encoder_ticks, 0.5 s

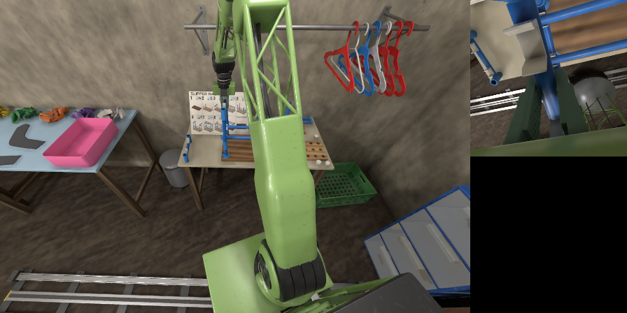R joints 4 36 102 1 42 16, 840 -57 329, 0 1 -100, -35 -94 -1, 19. Torso joints 711. Base. Camera 13 169 890, 62 -22 -75, -33 -95 0
2097,2456,3214,2054,2523,2226,19,711,0,0,2048

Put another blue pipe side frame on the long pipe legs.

2095,2476,3225,2049,2493,2236,0,711,0,0,2048
